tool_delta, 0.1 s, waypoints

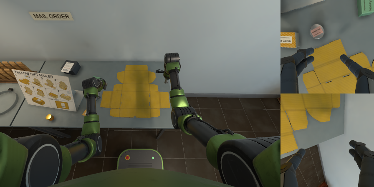R 200 742 600, 8 81 58, 3 -58 81, 111, tips 0 -65 146, 12 63 147, -12 63 147. L -304 828 485, -19 98 6, 47 4 88, 65, tips 0 42 145, 12 -40 146, -12 -40 147. Base. Head 0 60. Camera 924, 0 87 50, 100 0 0

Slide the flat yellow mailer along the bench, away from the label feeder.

R551426482502500498491t500505500i500495500m500495500 L440543475493501557501t500500500i500500500m500499500 B500499500 E497500
